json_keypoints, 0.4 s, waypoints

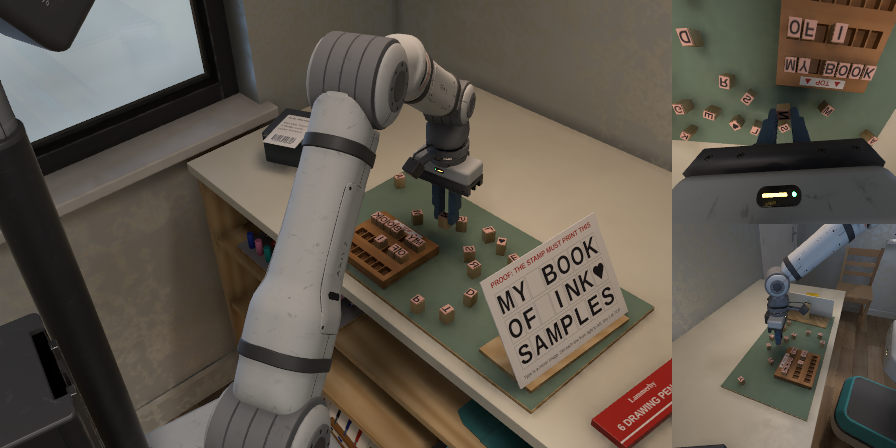R 556 331 73, 0 0 -100, -33 94 0, 18. Camera -80 -481 876, 36 70 -62, 86 -51 -8
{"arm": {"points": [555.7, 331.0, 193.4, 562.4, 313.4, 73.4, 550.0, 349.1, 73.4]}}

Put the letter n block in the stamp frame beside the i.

{"arm": {"points": [495.9, 363.6, 201.1, 504.5, 358.9, 81.1, 487.0, 368.6, 81.1]}}
